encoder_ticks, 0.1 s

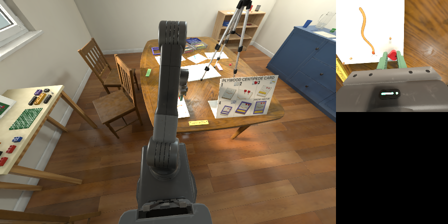R joints 11 53 82 0 45 -105, 571 -163 53, 0 0 -100, 100 8 0, 25. Torso joints 440. Base. Camera -93 -6 725, 61 -5 -79, -8 -100 0
2170,2653,2983,2049,2556,850,25,440,0,0,2048

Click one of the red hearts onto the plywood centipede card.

2170,2656,2984,2048,2553,850,0,440,0,0,2048
